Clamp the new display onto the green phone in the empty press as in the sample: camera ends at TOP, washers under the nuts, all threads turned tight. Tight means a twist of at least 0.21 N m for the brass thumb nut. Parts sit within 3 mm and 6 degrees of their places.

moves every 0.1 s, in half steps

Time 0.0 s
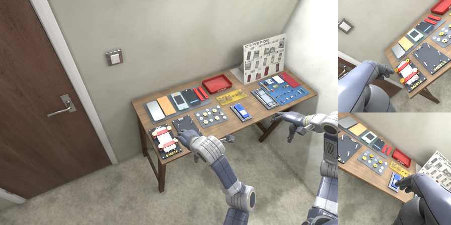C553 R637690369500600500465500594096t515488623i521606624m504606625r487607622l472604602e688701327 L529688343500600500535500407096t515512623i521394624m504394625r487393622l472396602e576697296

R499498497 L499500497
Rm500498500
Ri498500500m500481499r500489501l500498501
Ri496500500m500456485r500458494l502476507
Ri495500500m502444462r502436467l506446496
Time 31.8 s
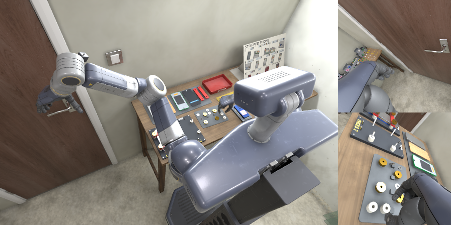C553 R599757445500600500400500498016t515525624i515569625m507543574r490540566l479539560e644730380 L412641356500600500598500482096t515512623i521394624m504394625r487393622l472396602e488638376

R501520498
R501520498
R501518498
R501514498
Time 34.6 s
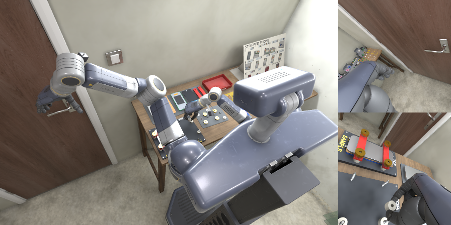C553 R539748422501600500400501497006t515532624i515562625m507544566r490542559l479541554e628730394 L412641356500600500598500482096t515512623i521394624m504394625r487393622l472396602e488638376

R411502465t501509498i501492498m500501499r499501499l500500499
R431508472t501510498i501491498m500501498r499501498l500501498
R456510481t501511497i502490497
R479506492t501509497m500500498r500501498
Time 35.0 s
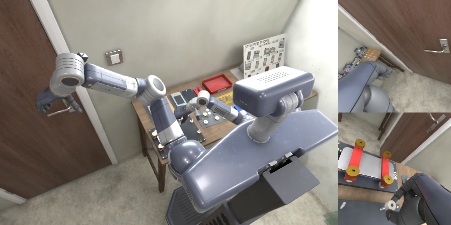C553 R524750417501600500400501497006t515533624i516562625m507545565r490543557l478542552e619727400 L412641356500600500598500482096t515512623i521394624m504394625r487393622l472396602e488638376

Rt500505498i501494498
Rt500505499i500495499m500500501r500500501l500499501
Rr500499502
Rm500500502l500499502
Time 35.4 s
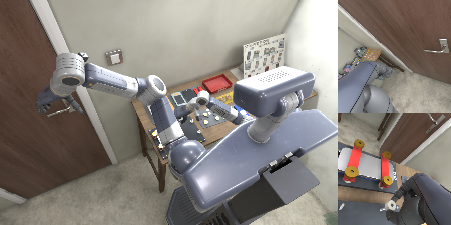C553 R524750417500600500400500498006t515532624i515562626m507545565r490542558l478541553e619727400 L412641356500600500598500482096t515512623i521394624m504394625r487393622l472396602e488638376

hold
hold
R504498500
hold
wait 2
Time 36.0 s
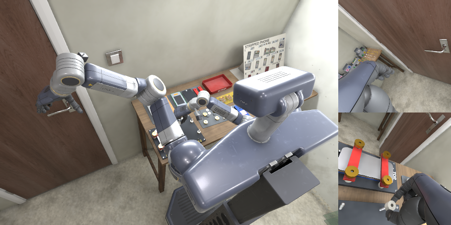C553 R525750417500600500400500498006t515532625i515562626m507544566r490542559l478540554e619727400 L412641356500600500598500482096t515512623i521394624m504394625r487393622l472396602e488638376

R501500498
R501500498501500503500m499500501r500500501
R501504498
R503508499
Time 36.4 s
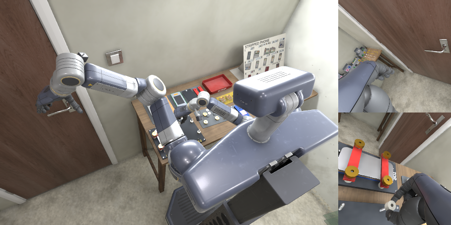C553 R524751417499600500400499498006t515532625i515562626m506544566r490542560l478540554e620728399 L412641356500600500598500482096t515512623i521394624m504394625r487393622l472396602e488638376

R503514499
R503520499
R503526499
R503528499
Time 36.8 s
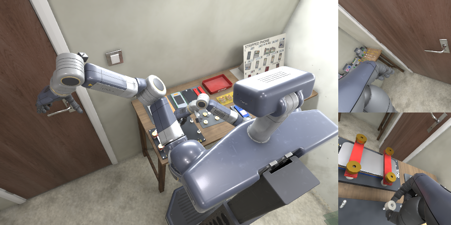C553 R525755417499600500400499498006t515532625i515562626m506544566r490542560l478540554e620729397 L412641356500600500598500482096t515512623i521394624m504394625r487393622l472396602e488638376

R501526498
R501522498
R501514498
R501508498
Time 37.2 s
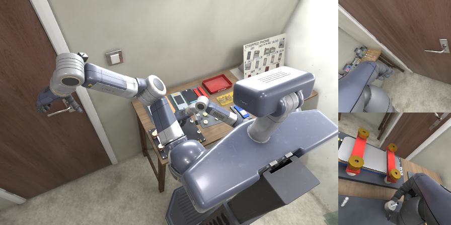C553 R524760417499600500400499498006t515532625i515562626m506544566r490542560l478540554e620730394 L412641356500600500598500482096t515512623i521394624m504394625r487393622l472396602e488638376

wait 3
Rt500503499i500497499
Rt501500500i500500501
Rt500498500i500502500
Rt500497500i500503500
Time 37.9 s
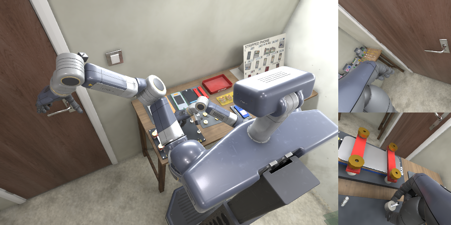C553 R524761417499600500400499498009t515530625i515564626m506544566r490542560l478540554e620731394 L412641356500600500598500482096t515512623i521394624m504394625r487393622l472396602e488638376

Rt500496500i500504499
hold
Rm500499503r500500502l500499502
Ri499500500m500499505r500500503l501498503
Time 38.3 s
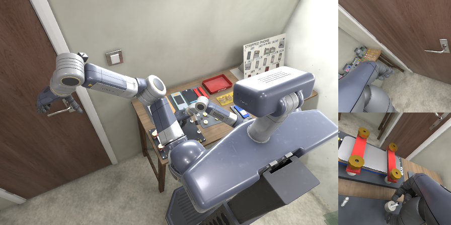C553 R524761417499600500400499498013t515527625i515567625m506544568r490542561l478540555e620731394 L412641356500600500598500482096t515512623i521394624m504394625r487393622l472396602e488638376

R503498499t500498500i500501500
R503494499m500500505r500500502l501499503
R503480499m500500502r500500502
R503464499500498500500m500500502
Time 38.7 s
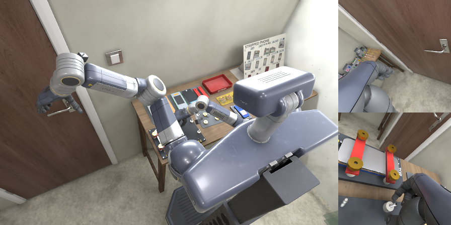C553 R524758417499600500400499497015t515525625i515568625m506543573r490542564l479538558e620730395 L412641356500600500598500482096t515512623i521394624m504394625r487393622l472396602e488638376

R511446501500496500500m500500501r500500502l500500501e501482531
R529432505500494500500r500499501
R552440511500494500500r500499501l500501501
R579466520498492499500r500499501
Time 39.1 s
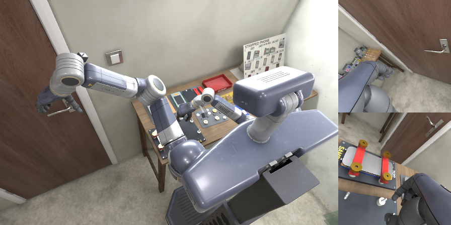C553 R532745419499600500400499493015t515525625i515569625m506543573r490541565l479539559e623727399 L412641356500600500598500482096t515512623i521394624m504394625r487393622l472396602e488638376

R595486525498492499500
R599496524500492500500
R599500524501492498500e543506469
R599502524499492497500
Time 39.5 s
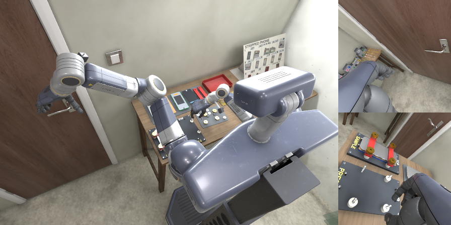C553 R554744425499600500401499487015t515525625i515568625m506543573r490541566l479539559e632730392 L412641356500600500598500482096t515512623i521394624m504394625r487393622l472396602e488638376

R599502524499492497500
R598500526500492500500
R598500526500490500500
R599500524499490497500
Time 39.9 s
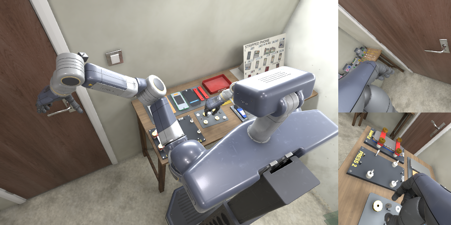C553 R573744430499600500402499481015t515525625i515569625m506543573r490541566l479539559e639730385 L412641356500600500598500482096t515512623i521394624m504394625r487393622l472396602e488638376

R597502524499492497500e534488494
R596506525501492498500e537486496
R591518523500492500500e546480495
R581536520498494499500e542484491
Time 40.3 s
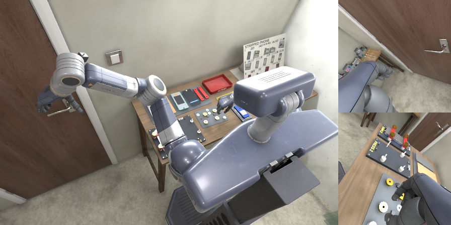C553 R596747436499600500403499475015t515525625i515568625m506543573r490541566l479539559e647728383 L412641356500600500598500482096t515512623i521394624m504394625r487393622l472396602e488638376

R562544514499494497500
R532544506501494498500
R511532501
R503514499
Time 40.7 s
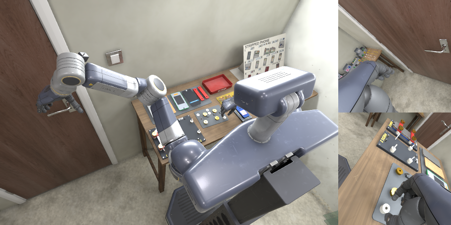C553 R603756438500600500404500472015t515525625i515569625m506543573r490541566l479539559e650727381 L412641356500600500598500482096t515512623i521394624m504394625r487393622l472396602e488638376

hold
hold
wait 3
R499498497
R497498496
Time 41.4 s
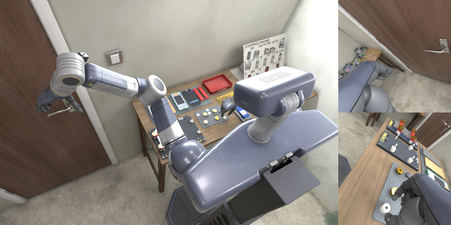C553 R603756438500600500404500472015t515525625i515569625m506543573r490541566l479539559e650727381 L412641356500600500598500482096t515512623i521394624m504394625r487393622l472396602e488638376

hold
hold
hold
R503508499
